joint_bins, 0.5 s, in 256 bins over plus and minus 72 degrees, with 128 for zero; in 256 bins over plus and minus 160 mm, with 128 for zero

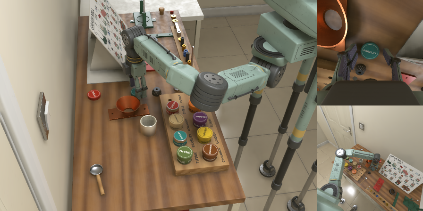R joints -27 107 86 105 -107 -90 -83, 655 -218 876, 0 0 -100, 8 -100 0, 70. Torso joints 588. Base. Camera 999 794 1817, -29 -66 -70, -92 39 1

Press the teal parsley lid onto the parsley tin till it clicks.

128 127 129 128 129 128 128 83 128 128 128 128
